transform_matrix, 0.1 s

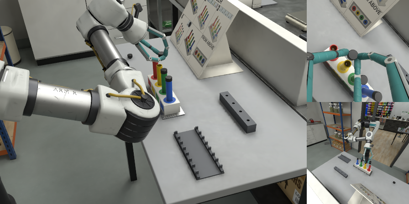R 673 -18 161, 66 1 -75, 1 -100 -1, 11, tips 0 -29 198, 4 1 200, -4 1 200. Base. Camera 41 -855 679, 47 68 -56, 80 -60 -6
matrix: 0.752 0.010 0.659 0.673 0.004 -1.000 0.012 -0.018 0.659 -0.006 -0.752 0.161; gripper: 0.011; thumb: 0.000 -0.029 0.198; index: 0.004 0.001 0.200; middle: -0.004 0.001 0.200
base: 0.000 0.000 0.000

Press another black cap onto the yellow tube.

matrix: 0.755 -0.088 0.650 0.661 -0.068 -0.996 -0.056 -0.021 0.653 -0.001 -0.758 0.157; gripper: 0.031; thumb: 0.000 -0.010 0.193; index: -0.023 -0.014 0.185; middle: 0.023 -0.013 0.185
